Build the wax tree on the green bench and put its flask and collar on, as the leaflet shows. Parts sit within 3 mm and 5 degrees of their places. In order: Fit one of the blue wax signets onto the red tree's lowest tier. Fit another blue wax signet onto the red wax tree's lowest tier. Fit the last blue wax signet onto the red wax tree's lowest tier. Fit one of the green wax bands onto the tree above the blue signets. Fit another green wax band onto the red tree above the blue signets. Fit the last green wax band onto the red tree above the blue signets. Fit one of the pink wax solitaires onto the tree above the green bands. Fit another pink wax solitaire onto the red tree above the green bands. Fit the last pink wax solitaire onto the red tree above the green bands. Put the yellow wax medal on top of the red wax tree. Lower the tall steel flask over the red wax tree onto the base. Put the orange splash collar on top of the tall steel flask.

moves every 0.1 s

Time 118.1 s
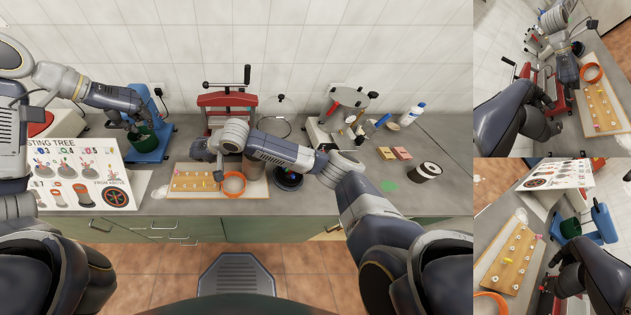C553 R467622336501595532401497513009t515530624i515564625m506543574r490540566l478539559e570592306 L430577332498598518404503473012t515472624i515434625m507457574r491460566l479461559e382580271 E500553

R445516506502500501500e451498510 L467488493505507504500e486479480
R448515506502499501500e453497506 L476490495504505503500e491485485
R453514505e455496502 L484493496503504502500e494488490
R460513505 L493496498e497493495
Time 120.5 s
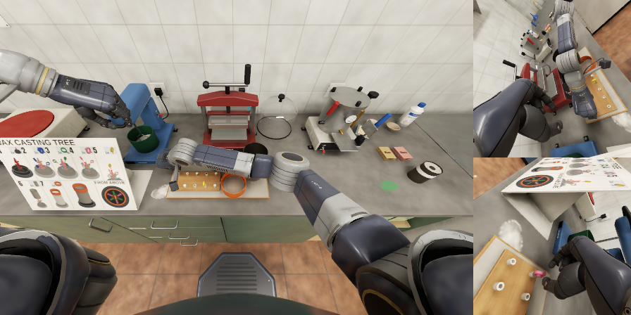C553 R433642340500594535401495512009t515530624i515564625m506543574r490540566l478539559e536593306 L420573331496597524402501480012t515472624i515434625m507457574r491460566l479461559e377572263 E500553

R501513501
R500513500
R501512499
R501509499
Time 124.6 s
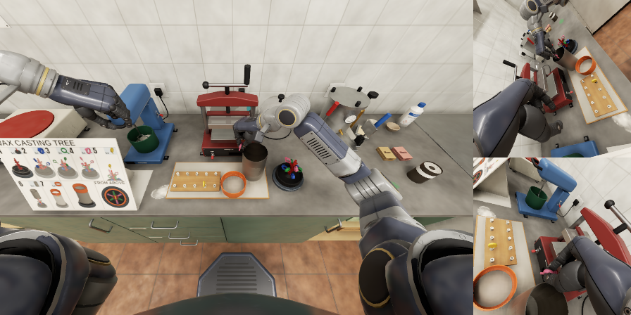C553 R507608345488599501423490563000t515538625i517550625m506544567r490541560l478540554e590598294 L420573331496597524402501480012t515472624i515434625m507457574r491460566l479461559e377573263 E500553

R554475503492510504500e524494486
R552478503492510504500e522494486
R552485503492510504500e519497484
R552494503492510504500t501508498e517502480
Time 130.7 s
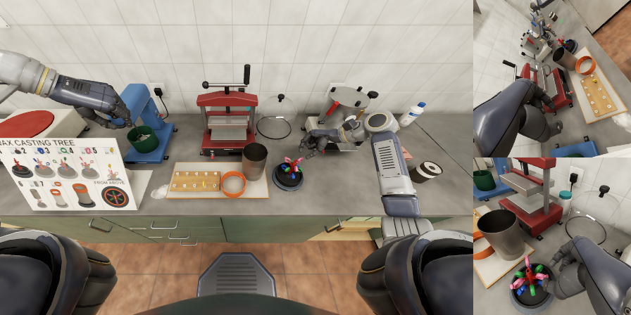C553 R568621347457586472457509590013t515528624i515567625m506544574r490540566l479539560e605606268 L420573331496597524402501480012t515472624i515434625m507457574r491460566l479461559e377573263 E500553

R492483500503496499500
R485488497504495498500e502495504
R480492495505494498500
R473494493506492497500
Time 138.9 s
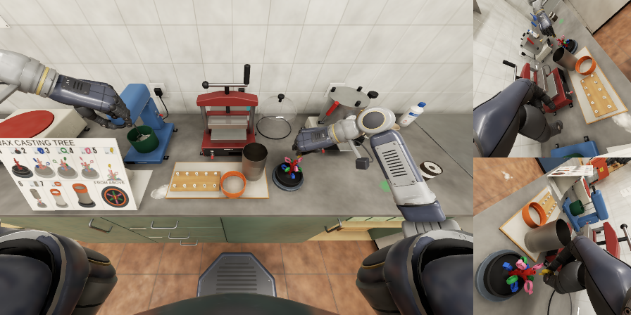C553 R558615340500594534400500499000t515536625i517552626m506545566r490541559l478541553e612600264 L420573331496597524402501480012t515472624i515434625m507457574r491460566l479461559e377573263 E500553

hold
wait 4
R499500499
hold
hold
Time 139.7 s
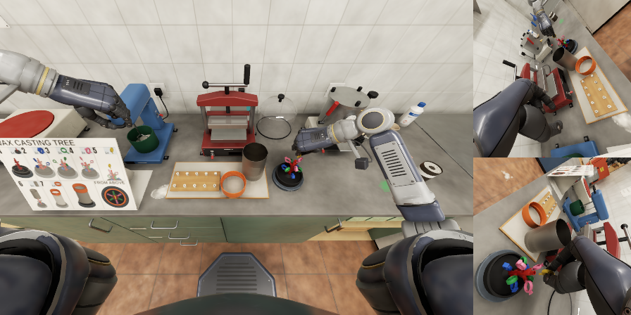C553 R558615340500594534400501499000t515536625i517552626m506545566r490541559l478541553e612600264 L420573331496597524402501480012t515472624i515434625m507457574r491460566l479461559e377573263 E500553

hold
R499503498501503501500
R498507498501505502500
R499507498
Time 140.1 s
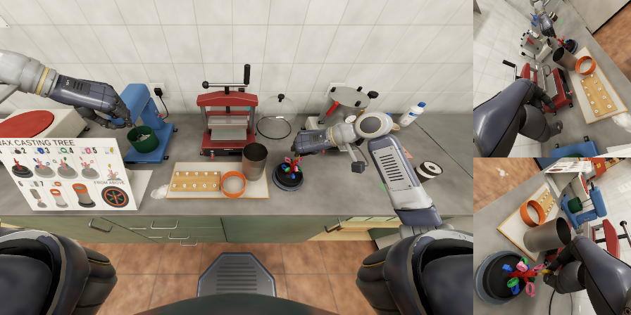C553 R557617340500594535400499504000t515536625i517552626m506545566r490541559l478541553e611602262 L420573331496597524402501480012t515472624i515434625m507457574r491460566l479461559e377573263 E500553

R500505498
R500505499
R500505499
R501505499
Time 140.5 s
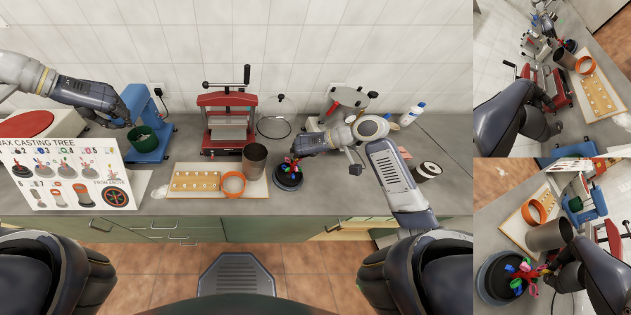C553 R557620340500594535400499504000t515537625i517552626m506545566r490541559l478541553e610604261 L420573331496597524402501480012t515472624i515434625m507457574r491460566l479461559e377573263 E500553

R501505499
R500504499
R500503499
hold
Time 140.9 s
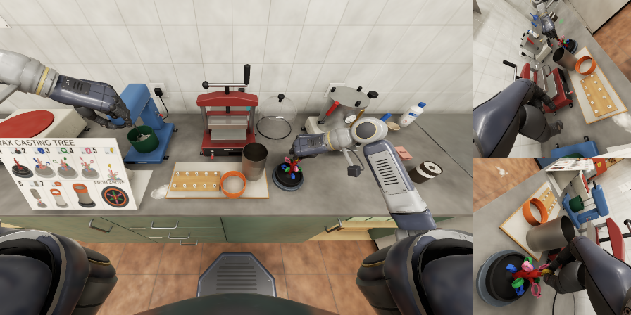C553 R557621340500594535400499504000t515537625i517552626m506545566r490541559l478541553e609605260 L420573331496597524402501480012t515472624i515434625m507457574r491460566l479461559e377573263 E500553

hold
hold
R500500499
hold
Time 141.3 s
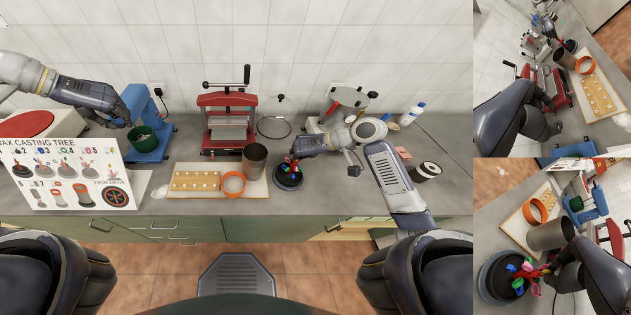C553 R557621340500594535400499504000t515537625i517552626m506545566r490541559l478541553e609605260 L420573331496597524402501480012t515472624i515434625m507457574r491460566l479461559e377573263 E500553

hold
Rt502506498i500499499
Rt501502499i500499500
Rt500499500i500501500
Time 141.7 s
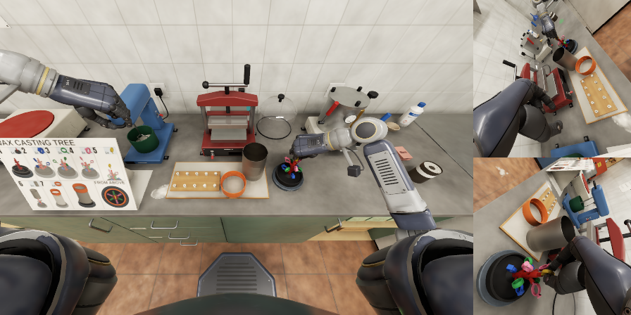C553 R557621340500594535400499504000t515536625i516552626m506545566r490541559l478541553e609605260 L420573331496597524402501480012t515472624i515434625m507457574r491460566l479461559e377573263 E500553

Rt500498500i500502501
Rt500497500i499504501
Rt500497500i499506501
Rt501490500i498517501m500499504r500500502l500499502
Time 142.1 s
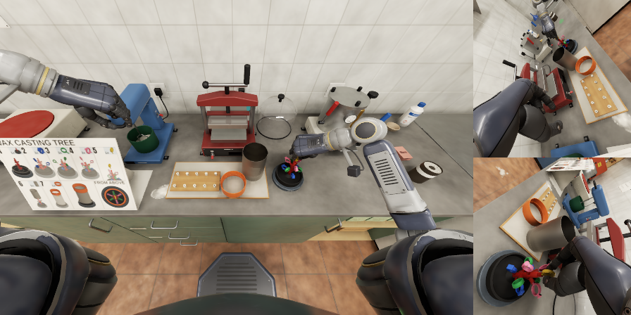C553 R557621340500594535400499504003t514532625i516556627m506545566r490541559l478540553e609605260 L420573331496597524402501480012t515472624i515434625m507457574r491460566l479461559e377573263 E500553

Rt501493500i499512499m500499505r500498503l500499504
Rt500497500i499510499m500500506r500498504
Rm500499503r500499503l501499504
Ri500501499m500500502l501500502
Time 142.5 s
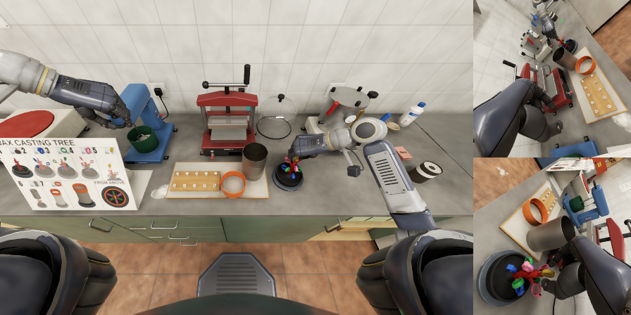C553 R557621340500594535400499504013t515527625i515566626m507543573r490540564l479539559e609605260 L420573331496597524402501480012t515472624i515434625m507457574r491460566l479461559e377573263 E500553

Rm500500502r500500502
Rr500500502l500500501
hold
R501498498r500501501 L502500499
R501491496 L509503500500501500500
R500482493 L518507502501502499500
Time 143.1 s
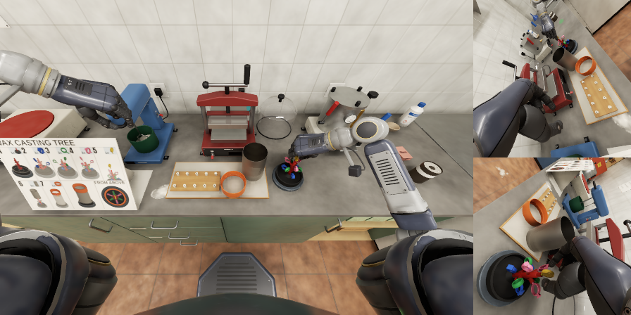C553 R557620339500594535400499504013t515527625i515566626m507544574r490540566l478539560e610604260 L421574331496597524402501481012t515472624i515434625m507457574r491460566l479461559e377573264 E500553

R500476493 L529511505501503498500
R500473495e508485507 L538515506500504498500
R494477499499500502500e506486511 L547519508500505497500
R489485503499499503500 L553522510501506496500e514514522
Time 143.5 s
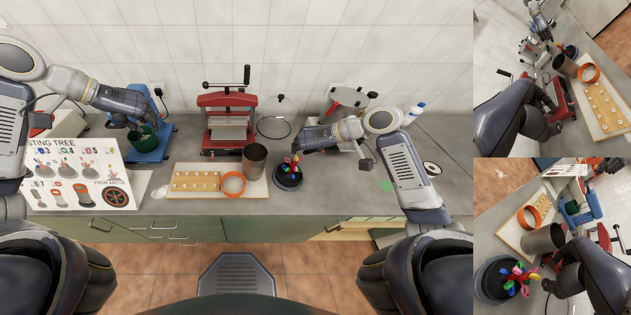C553 R556609338499594535400498504013t515527625i515566626m507544574r490540566l478539560e612599264 L438581335501597524401504487012t515472624i515434625m507457574r491460566l479461559e381578270 E500553

R484492507498499504500 L556523510501506496500e516515523
R479496509498499506500 L556523510501506496500e519513525
R472498510497498508500 L556523510501506495500e521514524
R467499512497497509500 L556523510501506495500e523514524
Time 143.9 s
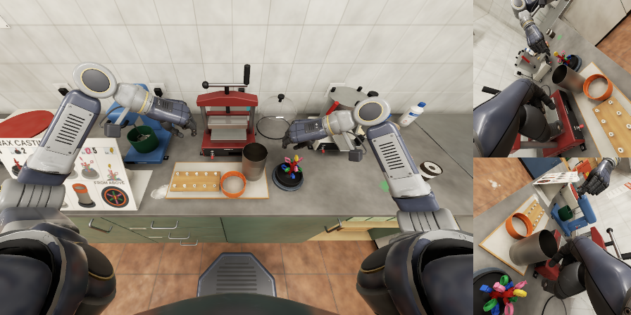C553 R546607341490595531401489502013t515527625i515566626m507544574r490540566l478539560e610598270 L463591340509597524401510496012t515472624i515434625m507457574r491460566l479461559e389584281 E500553

R467503511497498508500 L556523510502506496500e526514525
R470507508497498506500 L555523510502506496500e528513524
R476509504 L553522509501506496500e528511522
R484510501 L549521508501505496500e528510520
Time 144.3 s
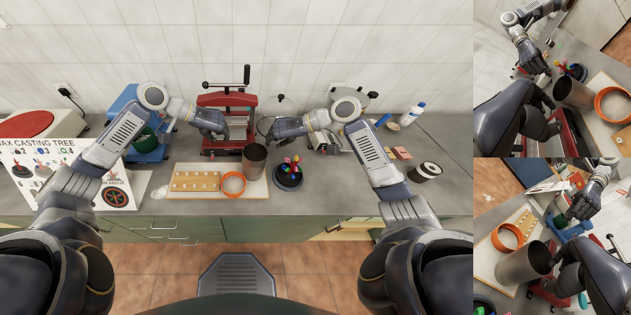C553 R532610345481595526402481499013t515527625i515566626m507544574r490540566l478539560e604600277 L488602344517596524401516506012t515472624i515434625m507457574r491460566l479461559e401589291 E500553

R492506499501500501500 L542520506501504497500e525510515
L534518504501503498500e521508511
L524515501501501498500e515507506
L515512499
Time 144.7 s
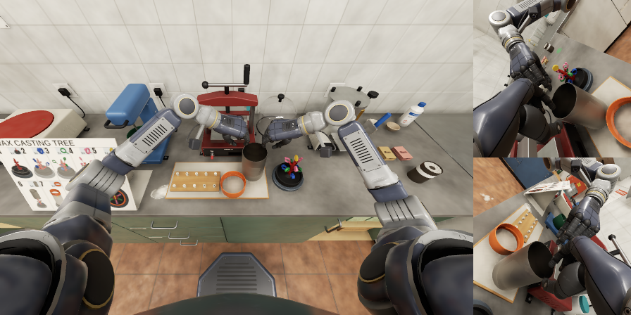C553 R530611345480594527402480499013t515527625i515566626m507544574r490540566l478539560e603601277 L503610347521595524402519510012t515472624i515434625m507457574r491460566l479461559e410592297 E500553

L506507499
L501502499
hold
hold
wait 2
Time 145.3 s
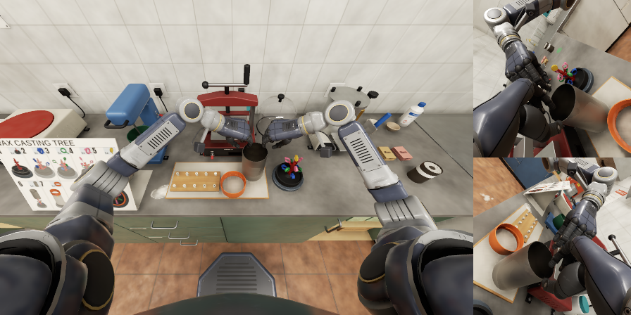C553 R530611345480594527402480499013t515527625i515566626m507544574r490540566l478539560e603601277 L505612347522595524402520510012t515472624i515434625m507457574r491460566l479461559e411594297 E500553

L498499499
hold
hold
hold
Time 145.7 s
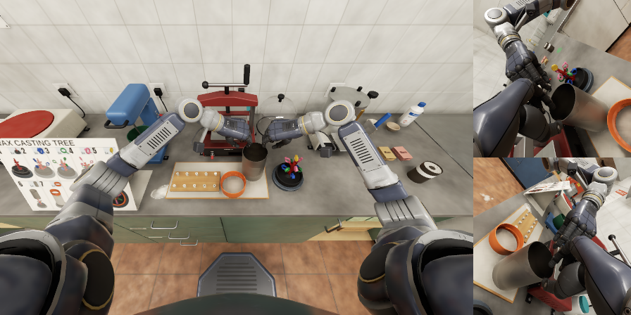C553 R530611345480594527402480499013t515527625i515566626m507544574r490540566l478539560e603601277 L505612347522595524402520510012t515472624i515434625m507457574r491460566l479461559e411594296 E500553

R499507499 L500507499
R499515499499500499500 L500514499
R499521499 L500519499
R499523499 L500522499
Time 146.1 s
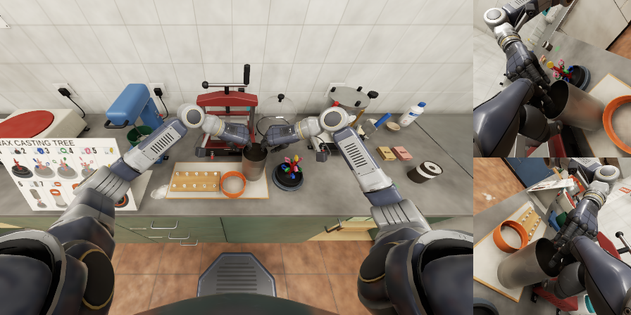C553 R530619346481595526402480499013t515527625i515566626m507544574r490540566l478539560e602604276 L505619347522595524402520510012t515472624i515434625m507457574r491460566l479461559e411597295 E500553

R499521499 L500520499
R500517499 L500515499
R500509499500501500500 L500509498
hold
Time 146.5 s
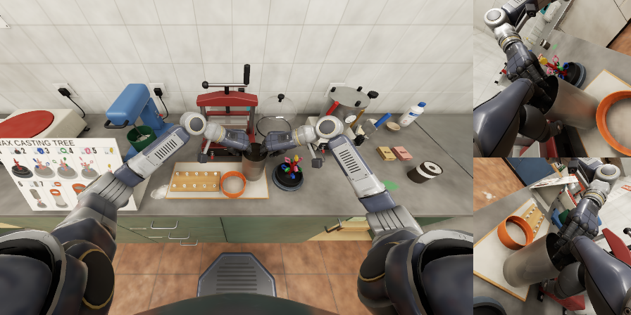C553 R530625346481595526402480500013t515527625i515566626m507544574r490540566l478539560e600608273 L505624347522595524402520510012t515472624i515434625m507457574r491460566l479461559e412601292 E500553

hold
L499499499
Rt500506500i500495500 Lt500497500i500504500
Ri500494500 Lt499496500i500505500
Rt500506500i500494500 Lt500496500i501505500
Rt500506500i501494500 Lt500496500i501506500
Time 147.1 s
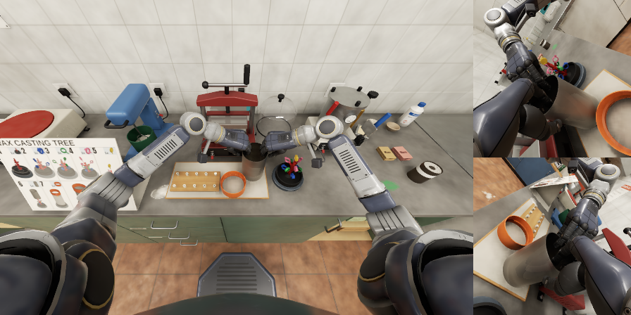C553 R530625346481595526402480500005t515533625i515561626m507544574r490540566l478539560e600608273 L505624347522595524402520510007t515469624i515438626m507457574r491460566l479461559e412601292 E500553

Rt500506500i501494500 Lt500496500i500505500
Rt500506500i501494500 Lt500496500i500506500
Rt500506500i501494500 Lt500496500i501506500
Rt500504499i500496499 Lt500496500i501506500
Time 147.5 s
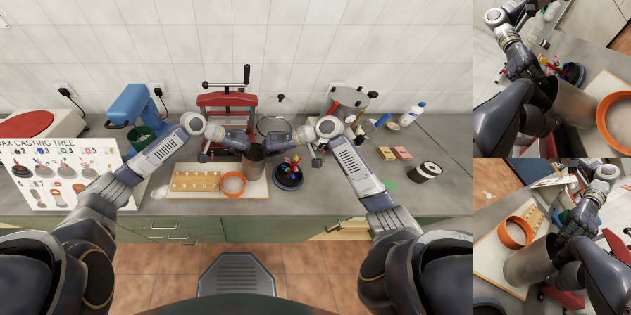C553 R530625346481595526402480500000t515539625i516554626m507544574r490540566l478539560e600608273 L505624347522595524402520510000t515464624i516445626m507457574r491460566l479461559e412601292 E500553

Rt501511496i502489496m500500498r500500498l501500499 Lt500496500i501505499
Rt502518492i503482492m500500497r500500497l501500497 Lt500496500i500501499
Rt503523490i505478489m500500497 L499499499t500496500
R499497498i503478489m500500497r500500497l501500497 L499497499t500498499i501505498
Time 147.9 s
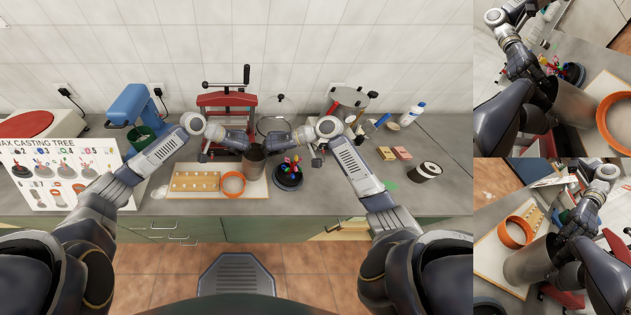C553 R530625346481595526402480500000t516541624i518552625m507544571r490540563l479539557e600608273 L505624347521595524402520510000t515461625i516446626m506456574r491460566l479461559e412601292 E500553

R499494498m500500497r500500497l501501497 L499494499t501490496i503515495m500500498r499499498l500499499
R500489499m500500497 L500490498t502482492i504523491m500500497r500500497l500500497e498492505
R500484499m500500497r500500497l500500498 L500485498t502479491i504524489m500500497
R500478498m500500497l500500498e506488508 L499480499m500500497r500500497l501500497
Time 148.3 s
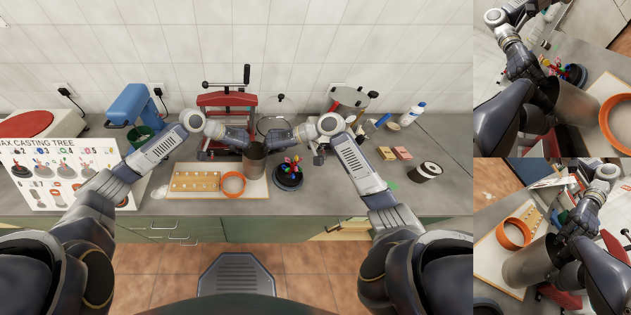C553 R530621345481595526402480500000t515541624i517552625m507544568r490540560l479540554e601606274 L505621347521595524402520510000t516460624i517448626m507456572r490460563l479461557e411598294 E500553

R500474498m500500497r500501497l500500498e507485510 L499474499m500500497r500500497
R502468498e506484511 L501468498m500500497l501499498
R505464498m500500497r500501498l500501499e506482511 L504464498500501500500m500500497r500500497l500500498
R510463497e508481508 L509463498
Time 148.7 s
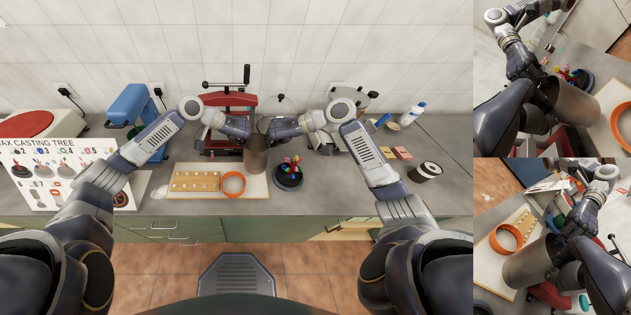C553 R531608345481595526402481500000t515542624i517552625m507544565r490541557l479540552e604599278 L506608347522595524403520511000t515460624i517449625m507456568r491460560l479460554e411591298 E500553

R515464495500501500500e509482505 L514464497500501500500m500500497r500499497l500500498
R521465494500502500500m500501499r499501499l500501499e511483501 L520465495500502500500
R525465493500502500500e512483498 L524466494500502500500m500500497l500499498
R528466493500502501500e512483496 L527467495500502500500m500499498r499499499
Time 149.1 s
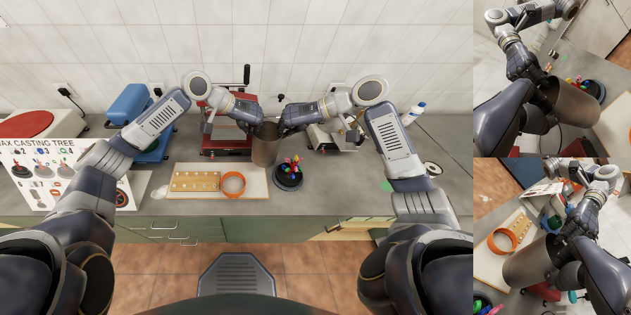C553 R540593343482595526402481502000t515542624i517553625m507545563r490542556l478541551e609591279 L515593345522595523403519513000t515460624i517449625m507456565r491459557l479460552e417581306 E500553

R530469492500502500500r500502499e512484495 L529469495501502500500
R531473492500502500500e511487493 L531472494501502500500
R532477492500502500500e510490491 L531477494500502500500m500499499r500498499l500499499
R531483492500502500500e509492490 L530484494500503499500
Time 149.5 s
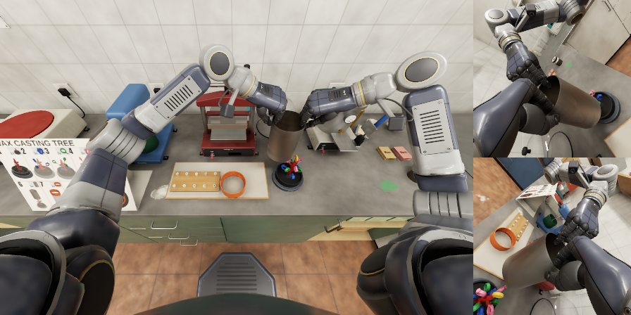C553 R554581341482595527402480506000t515542624i517553625m507545563r490543556l478542551e613586275 L529581344522595523403519516000t515460624i517448625m507455563r490458557l478459551e429571312 E500553

R529489493500502500500e508494490 L528489495
R524493493500502500500e506497490 L523493496501502500500
R519495494e505498492 L519496496501502500500
R515497495500501499500 L515499497
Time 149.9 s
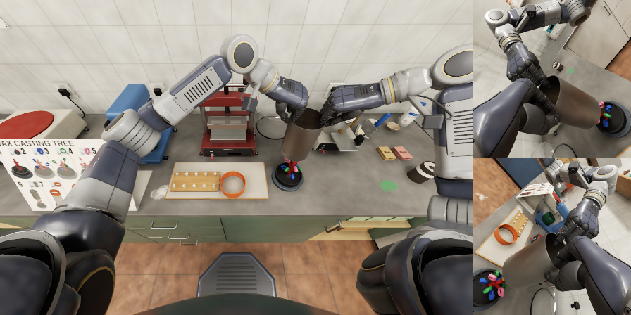C553 R565578338483594528402480508000t515542624i517553625m507545563r490543556l478542551e616584270 L540578342523595522404519520000t515460624i517449625m507455563r490457556l478459551e438567315 E500553

R512499496 L511501497
R509503496500501500500 L508504497500501500500
R505506497 L504507498
R502504498 L501505498
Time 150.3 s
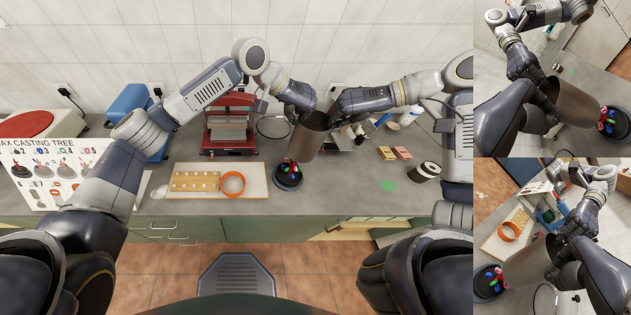C553 R570580337483595528403480510000t515542624i517553625m507545563r490543556l478542551e617585268 L545579341523595522404519520000t515460624i517449625m507455563r490457556l478459551e442567315 E500553

hold
hold
hold
R499503498501500501500 L498502498
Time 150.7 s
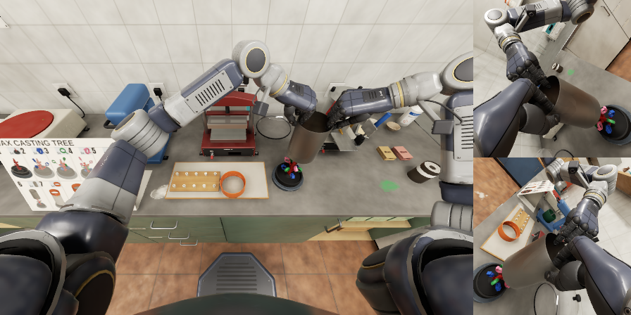C553 R570580337483595528403480510000t515542624i517553625m507545563r490543556l478542551e617586268 L545580341524595522404519520000t515460624i517449625m507455563r490457556l478459551e442568315 E500553

R499508497501500502500 L498507498501500501500
R499510497 L498509498501500502500
R499510498500500501500 L498509498
R499511498 L498510498500500501500
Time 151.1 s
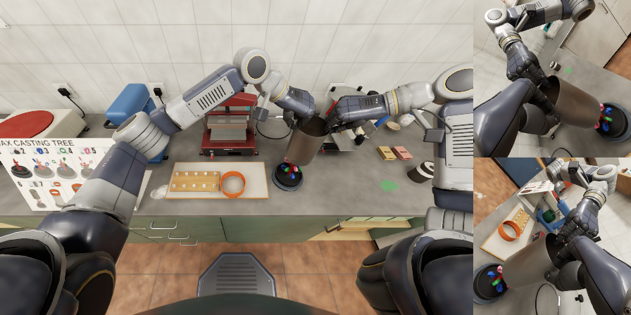C553 R570585337481594529403478510000t515542624i517553625m507545563r490543556l478542551e615590266 L545584341522595523404517521000t515460624i517449625m507455563r490457556l478459551e442570315 E500553

R498511498 L498510498
R499509498e499505495 L498510498
R499508498e499504495 L498508498
R499504498 L498504498
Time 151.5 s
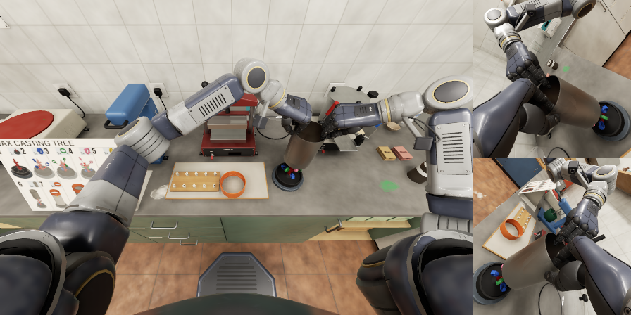C553 R570591337481594528403477510000t515542624i517553625m507545563r490543556l478542551e615594263 L545589341521595523403516520000t515460624i517449625m507455563r490457556l478459551e442572314 E500553

hold
hold
hold
R499499498500500501500 L499499499
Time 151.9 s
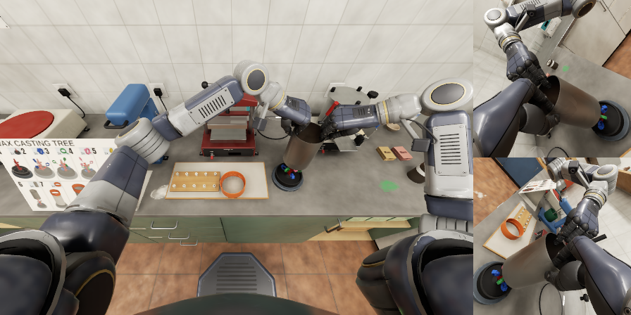C553 R569591337481594528403477510000t515542624i517553625m507545563r490543556l478542551e614594263 L545590341521595523403516520000t515460624i517449625m507455563r490457556l478459551e441573314 E500553

R500501498 L499501499500500501500
R500505498 L499505498
R499510498 L498510498
R499515499501500500500 L498516498e497508498
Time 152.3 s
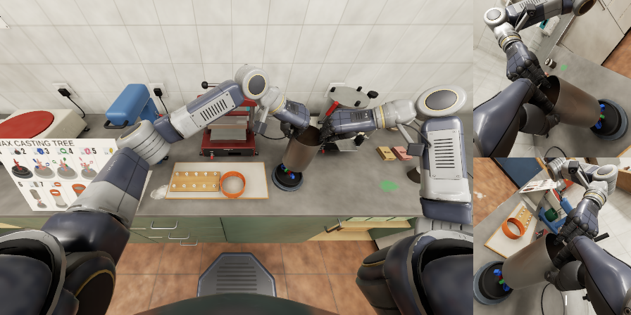C553 R570595337480594529403476510000t515542624i517553625m507545563r490543556l478542551e613596262 L545594341520595522403516520000t515460624i517449625m507455563r490457556l478459551e442574314 E500553

R499519499 L498519499e497509498
R499522498 L498522499e497512497
R499523498 L498524498e498514496
R499523498 L498523498e498513496
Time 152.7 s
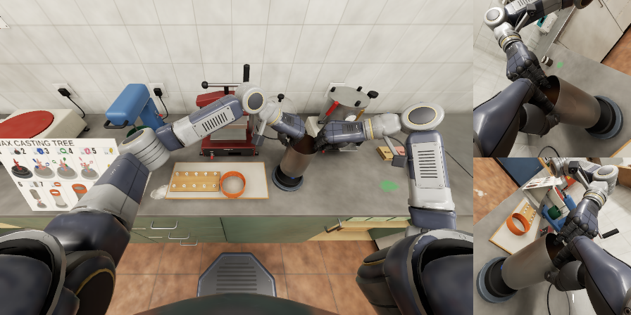C553 R570606337480594529403476510000t515542624i517553625m507545563r490543556l478542551e610602259 L545605341520595522403516520000t515460624i517449625m507455563r490457556l478459551e440579312 E500553

R499522498 L498522498
R499518498 L498519499
R499515499 L498515499
R499512499 L498512499
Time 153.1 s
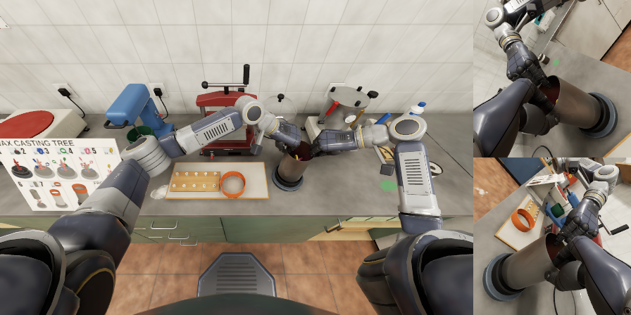C553 R570615337480594529403476510000t515542624i517553625m507545563r490543556l478542551e607607256 L545614341520595522403516520000t515460624i517449625m507455563r490457556l478459551e440584311 E500553

R499509498e499502497 L498509498
R499507498 L499507498
R499505498 L499506498
R499504498 L499505498
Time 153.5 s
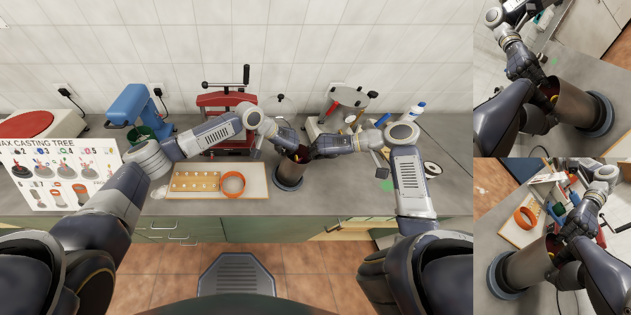C553 R570619337480594529403476510000t515542624i517553625m507545563r490543556l478542551e606609255 L545618341520595522403515520000t515460624i517449625m507455563r490457556l478459551e440587310 E500553

R499503499 L498503499
R499502499 L498501499
L498500499
R499500498 L499500498
hold
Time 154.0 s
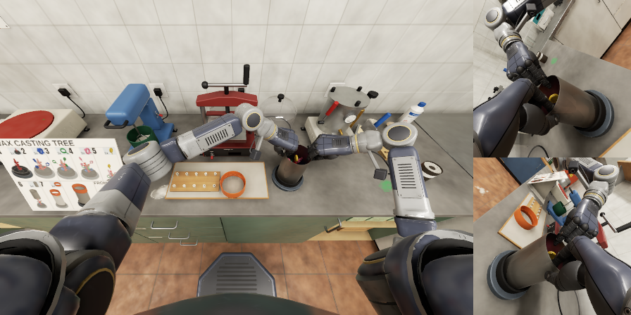C553 R570620338480594529403476510000t515542624i517553625m507545563r490543556l478542551e606609255 L545619341520595523403516520000t515460624i517449625m507455563r490457556l478459551e440588310 E500553

hold
R499498499
hold
hold
hold
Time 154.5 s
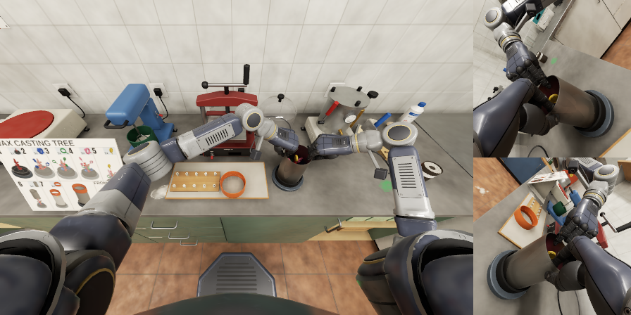C553 R570620338480594529403476510000t515542624i517553625m507545563r490543556l478542551e606609255 L545619341520595522403516520000t515460624i517449625m507455563r490457556l478459551e440588310 E500553

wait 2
Rt504521491i504477489
hold
Rt504519491i504479490 Li504521490
Rt502509496i502490496 L498500499t501491496i502510496
Rt500499500i500501500 Lt500501500i500499500
Rt500498500i500503500 Lt500503500i500498500
Rt500497500i499504500 L499500498t500504500i500498500
Rt500497500i499504500 Lt500505500i499497499
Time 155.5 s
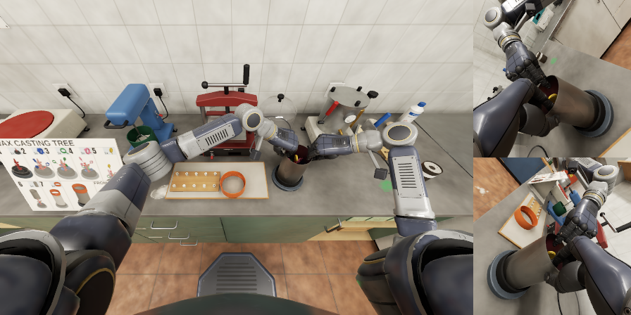C553 R570620338480594529403476510000t515539624i517555625m507545563r490543556l478542551e606609255 L545619341520595522403515520000t515462624i516445626m507455563r490457556l478459551e440588310 E500553

Rt500491500i498509500m500499503r500498502l500499502 Lt500509500i498490499m500501503r500501502l500501502
Rt500490500i498510500m500499504r500499504l500499503 Lt500509501i498487500r500501504l500501503
Ri499508500m500499508r500498507l501497504 Li499491500m500501507r500503505l501502506
Rl501499505 Lm500500503r500501506l500500504
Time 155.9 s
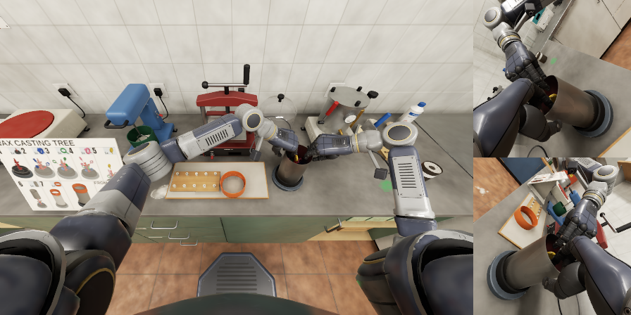C553 R570619338480594529403476510011t515529624i515565625m507544567r490542560l478540554e606609255 L545619341520595522403515520011t515471624i515434625m507456566r490459560l478460554e440588310 E500553

Rr500500504 L499499499m500502505l500500502
R499495499m499500502r500500502l500500503 L499494499m500501504r500499503l500500502
R499487498m499500502r500500502 L499485499m500501504r500500502
R500480498m500500502l500500502 L497479499r500500502
